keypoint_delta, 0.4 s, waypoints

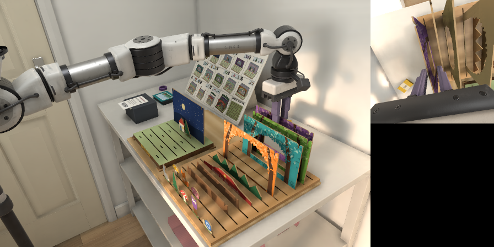R 242 426 727, 0 100 -1, -86 0 -51, 24. Base. Camera 591, -5 50 86, 100 9 0

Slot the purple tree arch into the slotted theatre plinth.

R501517500478499488519499512 B500499500
